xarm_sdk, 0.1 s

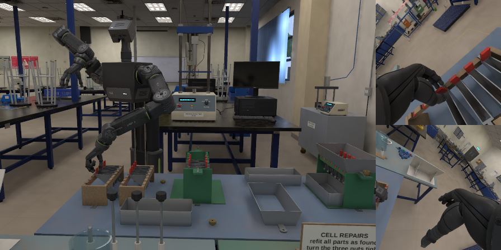R 410 -25 496, 0 0 -100, 100 0 0, 81, tips 13 -10 103, 18 89 104, 3 90 105, -11 90 102, -24 88 86. L 479 204 111, -7 12 -99, -51 85 14, 18, tips 12 -24 105, 20 -54 106, 6 -55 105, -8 -34 55, -18 -33 50. Base. Camera 1379 1298 562, -83 -53 -17, -54 84 1
right.set_servo_cartesian([410.2, -25.3, 496.3, -179.9, 0.0, 90.0])
right.set_gripper_position(850)
right.move_thumb(12.5, -10.3, 103.3)
right.move_index(17.7, 89.0, 104.3)
right.move_middle(3.3, 89.6, 105.3)
right.move_ring(-10.5, 89.9, 102.2)
right.move_little(-23.7, 87.8, 85.8)
left.set_servo_cartesian([479.0, 203.6, 111.3, 172.1, 0.1, -149.0])
left.set_gripper_position(189)
left.move_thumb(12.5, -24.1, 104.9)
left.move_index(20.1, -54.5, 105.7)
left.move_middle(5.6, -54.7, 105.5)
left.move_ring(-8.1, -33.9, 55.4)
left.move_little(-18.1, -33.2, 49.6)
base.move(0.0, 0.0, 0.0)

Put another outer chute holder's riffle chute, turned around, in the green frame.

right.set_servo_cartesian([410.0, -25.2, 496.4, -179.9, 0.0, 90.0])
left.set_servo_cartesian([478.7, 204.0, 110.5, 172.0, 0.1, -149.0])
left.set_gripper_position(54)
left.move_thumb(12.5, -31.1, 104.9)
left.move_index(20.1, -48.5, 105.7)
left.move_middle(5.6, -48.7, 105.5)
left.move_ring(-8.1, -34.0, 54.7)
left.move_little(-18.0, -33.3, 49.5)
